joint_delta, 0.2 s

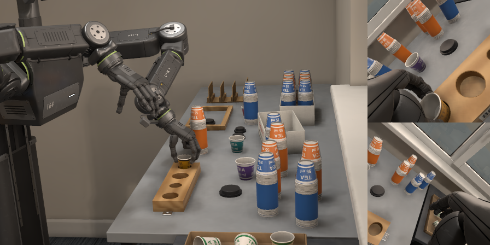R joints 135 59 -120 127 -101 69 -111, 471 -204 275, 0 0 -100, 100 0 0, 81, tips 13 -10 103, 18 89 104, 3 90 105, -11 90 102, -24 88 86. L joints 96 27 -118 118 44 -74 111, 476 60 54, -1 0 -100, -100 -10 1, 34, tips 13 -15 105, 20 -62 105, 5 -62 106, -8 -34 54, -18 -33 49. Torso joints 686. Base. Camera 1116 -1492 653, -36 89 -28, 93 36 -7

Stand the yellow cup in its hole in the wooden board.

R497500495503493495505500 L500487474490488518520498t500499500i500501500m500501499r500500500l499500499 T504 B500500500
